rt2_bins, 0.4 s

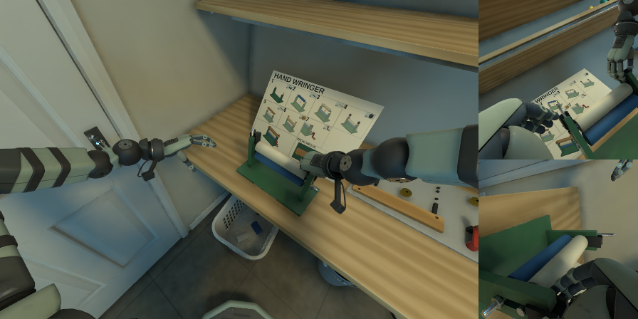R 502 -180 163, 40 -37 -84, 56 82 -9, 25, tips 13 20 105, 17 58 106, 3 57 106, -11 56 103. L 522 154 175, 11 -66 -74, -56 57 -60, 81, tips 13 10 103, 18 -89 104, 3 -89 105, -11 -90 102. Base. Camera 133 9 605, 67 6 -74, 9 -100 0

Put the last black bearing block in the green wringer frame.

0 125 131 144 128 128 126 133 128 122 127 128 136 127 128 136 127 128 135 128 128 128 128 128 128 128 0 128 128 128 128 128 128 128 128 128 128 128 128 128 128 128
